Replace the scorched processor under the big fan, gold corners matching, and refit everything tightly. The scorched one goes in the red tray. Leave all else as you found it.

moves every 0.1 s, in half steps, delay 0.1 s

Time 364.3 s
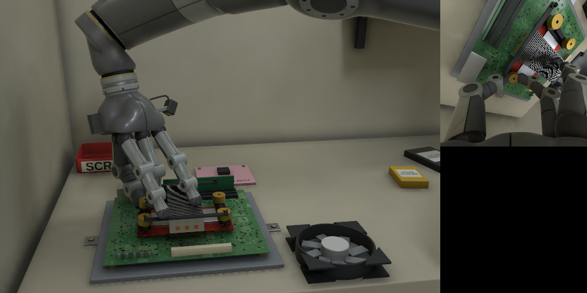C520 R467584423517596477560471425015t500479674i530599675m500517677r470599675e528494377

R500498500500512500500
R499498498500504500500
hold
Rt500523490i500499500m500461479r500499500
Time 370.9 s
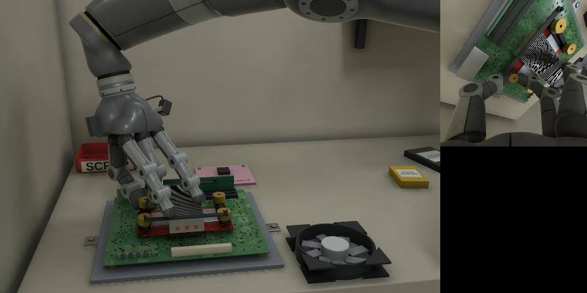C520 R467585423520596481570472434015t500480674i530600674m500518677r470601674e528495377

R504498502499520498500i500497501r500496502
R504496502499546498500
R503496500499542498500
hold
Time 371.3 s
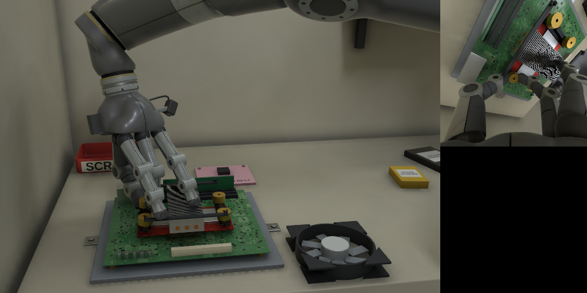C520 R467584423517596477558472424015t500480674i530596676m500517677r470596676e528495376

R500498500
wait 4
R499496498
hold
hold
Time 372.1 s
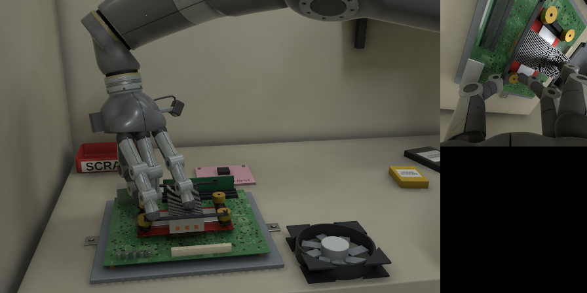C520 R467584423516596476553471420015t500480674i530595676m500518678r470596676e528495376

Rt500520492m500465482r500499500
Rt500505498m500491497r500499500
Rt500499500m500501500r500500501
Rt500498500m500502500r500500501
Rt500497500m500503500
Rm500502499r500499500
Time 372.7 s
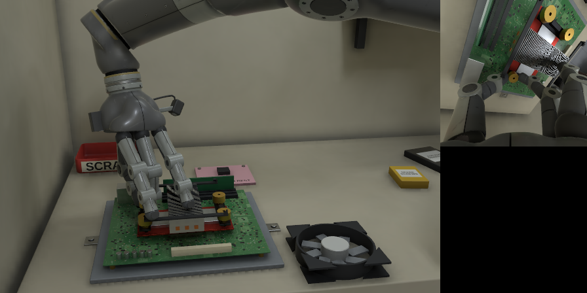C520 R467584423516596476552471420020t500477675i530595676m500520678r470597676e528495376

hold
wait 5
R501502502
hold
Rt500502499
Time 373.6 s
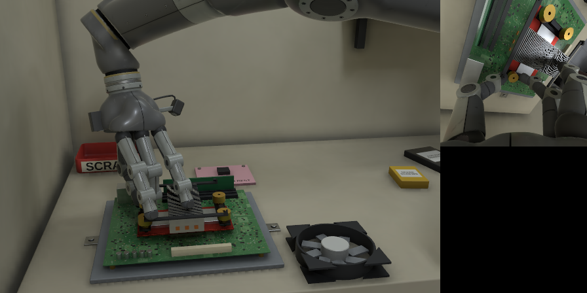C520 R467584423516596476552471420023t500475675i530595676m500522678r470596676e528495376

hold
hold
R500484500t500502500
R500464500
R502450499
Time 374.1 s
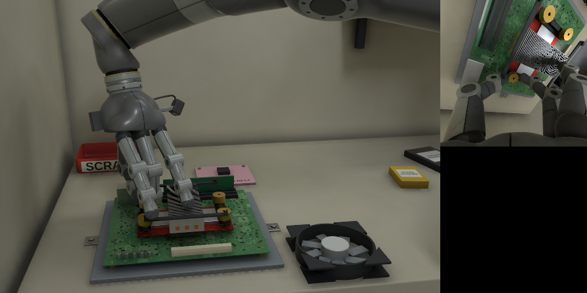C520 R467583423516596475552471420022t500476674i530595676m500522678r470596676e528494376

R502446499500498500500
R502452496500478500500
R501464487500454500500t500499500i500511494m500502500r500510494
R499482478500432500500t500497501i500519489r500517490
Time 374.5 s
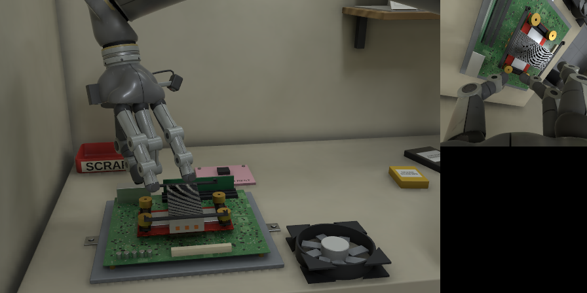C520 R467572422517596477558471424021t500478674i530595676m500522678r470596676e530488376

R501494474499416498500i500520488r500517490
R503498473500408497500t500497501i500518488r500516489
R502500472502406499500i500512491m500501500r500513490
R502500469500408500500t500498501i500508493r500510492
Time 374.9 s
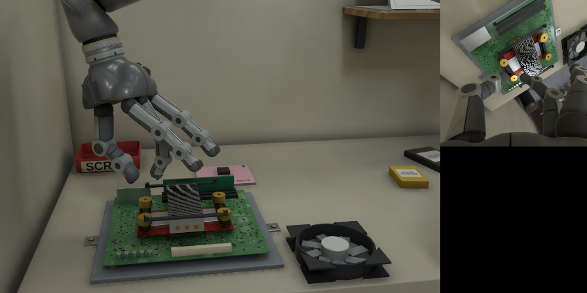C520 R468569418528596491591471471025t500475675i530616664m500524678r470614666e531485373

R504500470500408500500i500505496
R506500474500408500500r500503497e526466440
R505498472502410499500e532460441
R506500474503416500500e536454450
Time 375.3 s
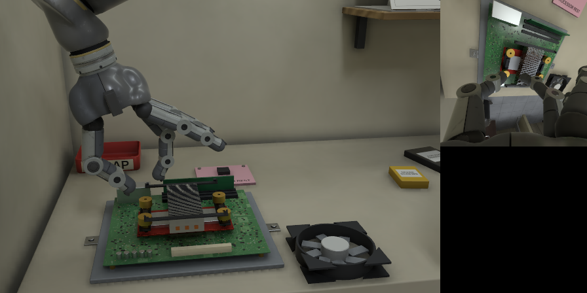C520 R469570412527596511587471539028t500474676i530625657m500524678r470623658e536478362

R505504477500426500500
R505514487500454500500r500501500
R501522494501482502500
R500520500
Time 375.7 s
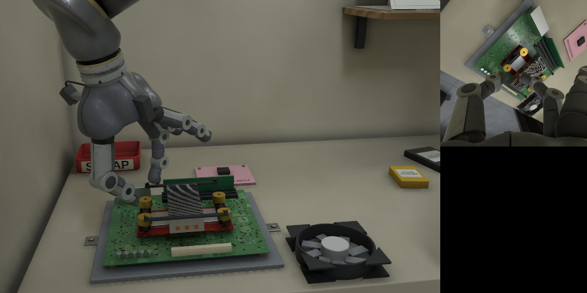C520 R469571407517596524555471578028t500473676i530625657m500524678r470625656e542470354

hold
R500498500500502500500
R500498500
hold
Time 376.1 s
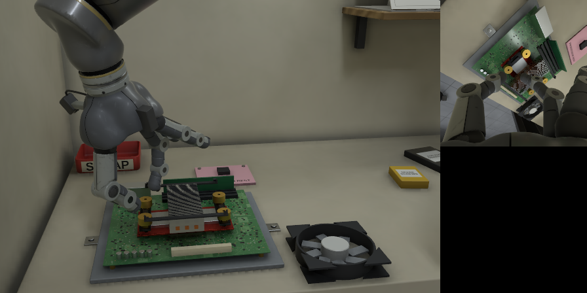C520 R469573407516596524554471579028t500473676i530625657m500524678r470625657e542470354

hold
hold
R500514500500492500500
R500530500500482500500
R500536500500476500500
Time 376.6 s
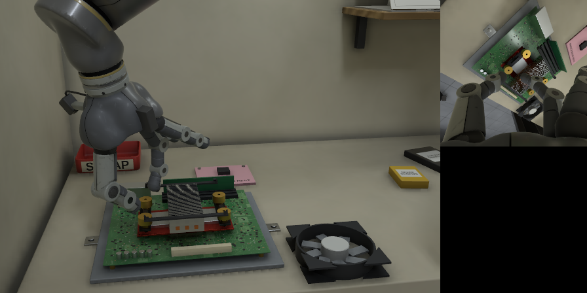C520 R469575407516596525552471580028t500473676i530625657m500524678r470625657e542471353

R502534499500472500500
R502530499500472500500
R502524499500476500500
R502514499500486500500
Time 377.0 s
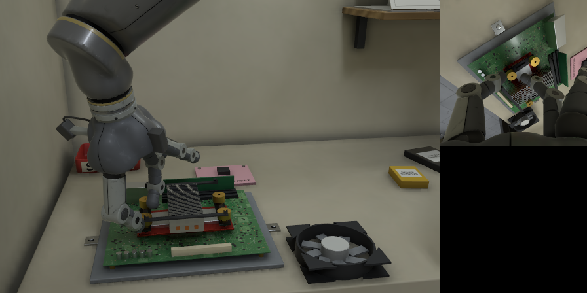C520 R469582407511596527535471589028t500473676i530625657m500524678r470625657e542471353

hold
hold
Rt500504500m500497500
Rt500505500m500496500
hold
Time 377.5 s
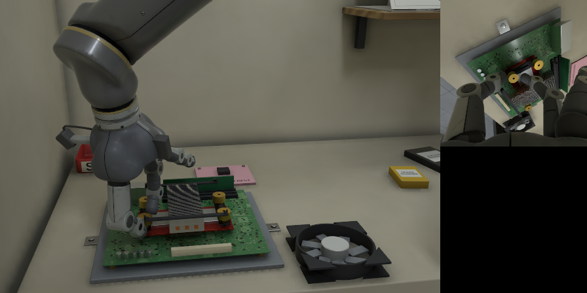C520 R469584407509596528529471591027t500474676i530625657m500524678r470625657e542470353

Rt500499500m500496500
Rt500499500m500496501
Rt500501499m500501500
Rt500515495i500498502m500483493r500498502
Rt500528488i500495505m500465481r500494505
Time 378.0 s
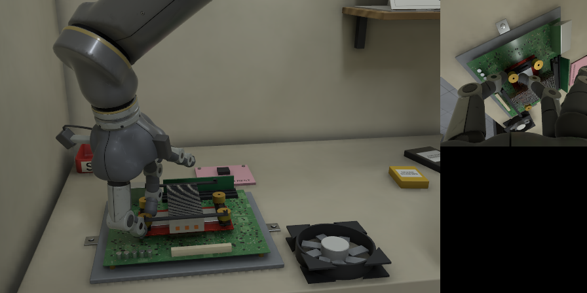C520 R469584407509596528529471591021t500475676i530625657m500520678r470625657e542470353

R498500501500502500500t500535482i500492507m500452469r500491508
R498500501500518500500t500533483i500492507m500453470r500491507
R498498504500536500500i500492506m500452470r500492506
R498498504500544500500i500491506r500492506
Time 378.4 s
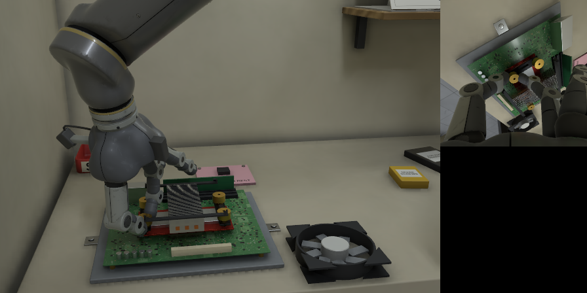C520 R469585407512596526538471588015t500480674i530617664m500518677r470616665e541472353

R500498503501542502500i500493505r500492505
R500498503501526502500i500492505r500492505
R500498503502510499500i500492505
Ri500494503r500493504
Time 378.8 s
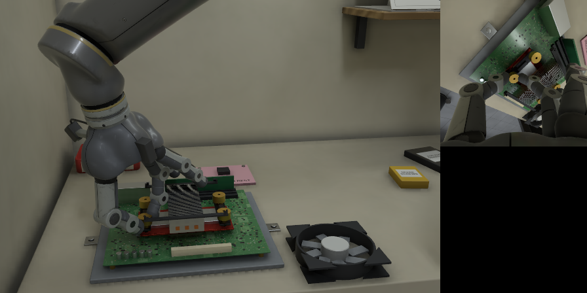C520 R469584407517596522558472576015t500480674i530607670m500518677r470606671e539476354

Ri500495503
R501498502502504499500i500496502r500495503
R500498503502526499500i500495502r500496502
R500498503502546499500
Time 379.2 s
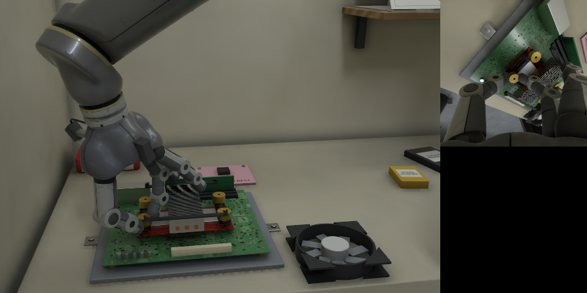C520 R469584407519596522562471573015t500480674i530601674m500518677r470600674e538477354

R500498503502534499500
R501498502500512500500i500497501r500498500
R501498502
Rr500498501
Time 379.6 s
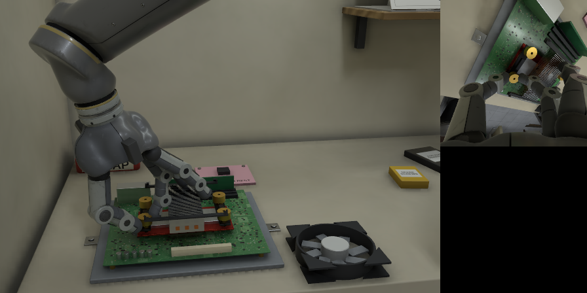C520 R469584407522596518575472560015t500480674i530596675m500518677r470597675e536480356

R501498502502500499500t500524489m500462479
Rt500509497i500501500m500486495
R501498502502494499500t500499500m500501500r500501500
R503498500502466499500t500498500m500502500r500501499
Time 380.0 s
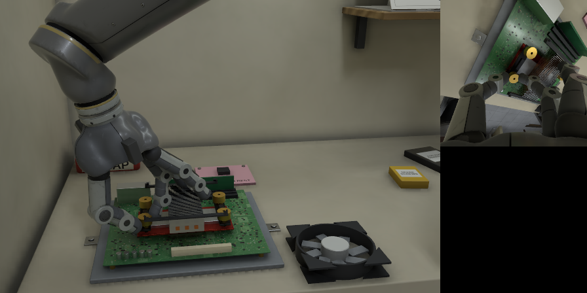C520 R469584407522596518574471560017t500479675i530596676m500519677r470596676e536480356

R503500500500438500500t500498500m500503500
R504500499500428500500
R505500497500430500500
R505500497502456499500t500500499
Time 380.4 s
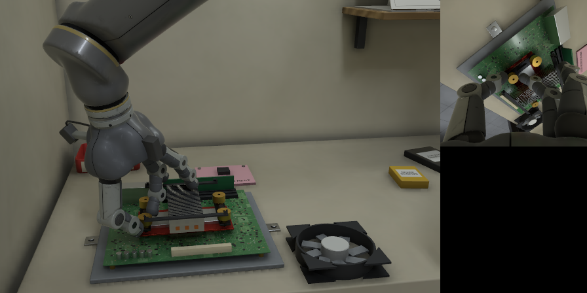C520 R469584407512596526540471587023t500476675i530597676m500522678r470597675e540474354

R502500499502486499500
R500500500500498500500
R500500500
hold
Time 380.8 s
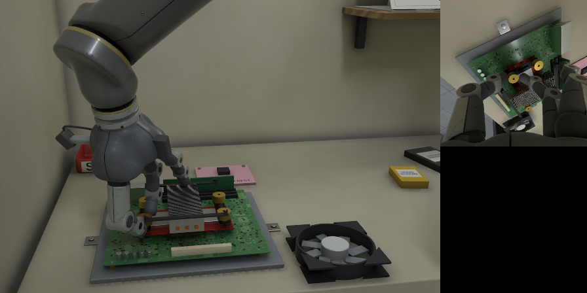C520 R469584407509596528529471591023t500475674i530597676m500522678r470597675e542470353

Rt500497501i500528481m500497500r500528482
Rm500496500
hold
Rt500498501m500496500
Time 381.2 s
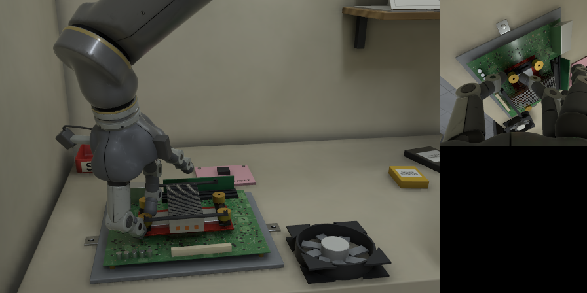C520 R469584407509596528529471591023t500474675i530620661m500520678r470620661e542470353

Rt500503499i500502499m500495498r500501499
Rt500514496i500496504m500479491r500497502
Rt500526490i500493506m500463480r500493505
Rt500531485i500493506m500453470r500492506
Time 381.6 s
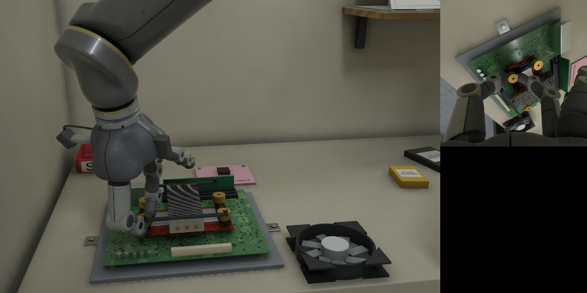C520 R469584407509596528529471591018t500476675i530623659m500517677r470622659e542470353

R499498498500502500500i500492506m500454470r500492506
R497498500500518500500t500530485i500492506m500452469r500492506
R497498500500536500500i500492506r500492505
R498498501500544500500t500526488i500492505m500456473r500492505
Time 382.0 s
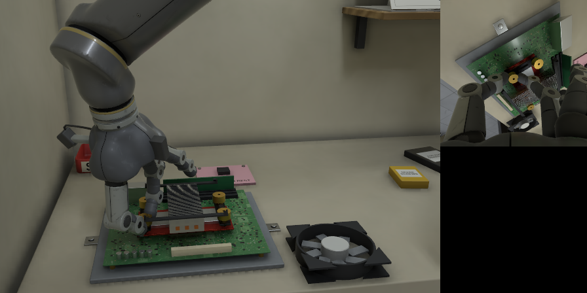C520 R469584407512596526538471588015t500479674i530613666m500517677r470613666e541472353

R498498501500542500500t500529486i500492505m500452469r500492505
R498498501501526502500i500493504r500492505
Rt500527487i500492504m500454471r500492505
R500498500502500499500r500491504
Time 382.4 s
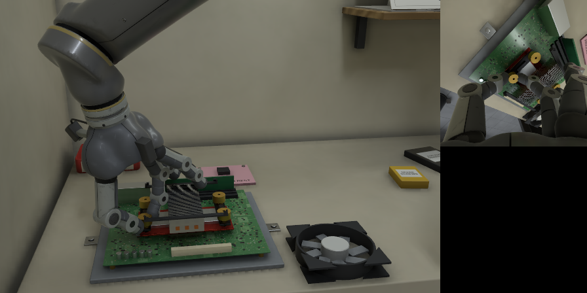C520 R469584407517596522558472576015t500479674i530604672m500517677r470603672e539476354

Rt500529486i500494503m500452469r500492504
Ri500494502
R500498500502504499500i500495502
R498498501502528499500
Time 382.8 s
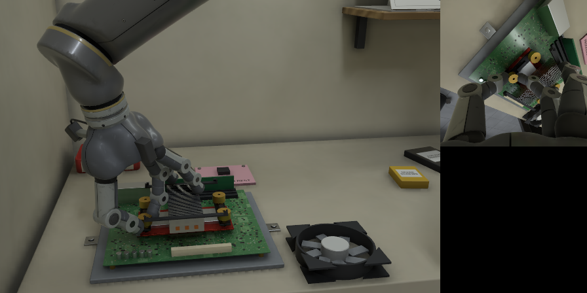C520 R469584407518596523558471576015t500479674i530596675m500517677r470595676e539476354

R498498501500548500500
R498498501500534500500t500527488i500499501m500454471
Rt500527487
Rt500529486m500452468
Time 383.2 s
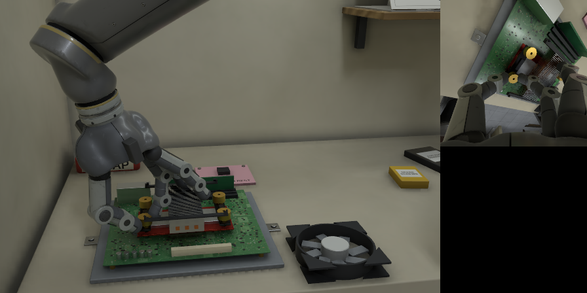C520 R469584407523596518575471560015t500479674i530595676m500517677r470594677e536480356

hold
Rt500522490m500461478
Rt500508498m500486495
R500498500502494499500t500499500m500501500
R502498499502468499500t500498500m500502500
